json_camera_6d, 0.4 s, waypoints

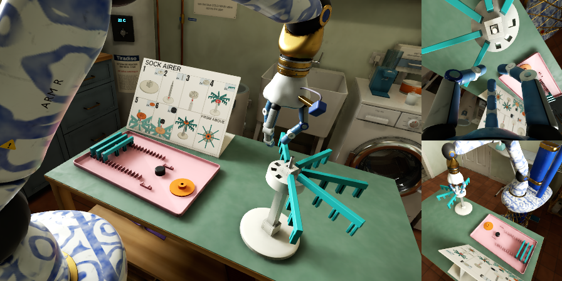R 148 -8 542, -6 83 56, -98 -15 12, 25, tips 0 -20 147, 18 10 147, -18 10 146. Camera 514, 8 -85 -53
{"arm": {"position": [0.148, -0.008, 0.542], "rotation": [-0.182, 0.541, -0.821, -0.982, -0.149, 0.119], "gripper": 0.025, "thumb": [0.000, -0.020, 0.147], "index": [0.018, 0.010, 0.147], "middle": [-0.018, 0.010, 0.146]}}

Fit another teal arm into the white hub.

{"arm": {"position": [-0.001, -0.022, 0.607], "rotation": [-0.270, 0.508, -0.818, -0.961, -0.198, 0.194], "gripper": 0.024, "thumb": [0.000, -0.020, 0.147], "index": [0.017, 0.010, 0.147], "middle": [-0.018, 0.010, 0.146]}}
